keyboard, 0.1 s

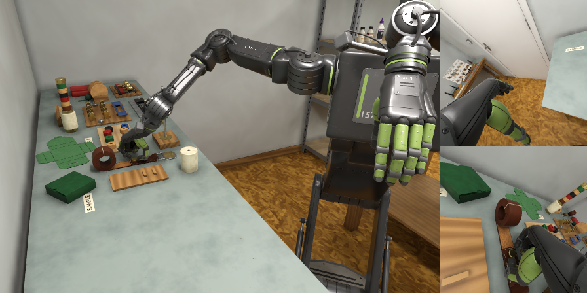R -287 530 938, 1 100 1, -96 1 28, 13, tips 17 27 106, 17 66 107, 6 43 74, -9 40 66, -21 39 59. L 268 251 459, 0 100 0, 32 0 95, 96, tips 15 12 123, 21 -106 124, 4 -106 125, -13 -107 122, -28 -104 102. Base. Camera 1400, 0 45 89, 100 -1 0

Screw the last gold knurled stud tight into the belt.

R> x2 thumb 0 2 0 index -1 -2 0
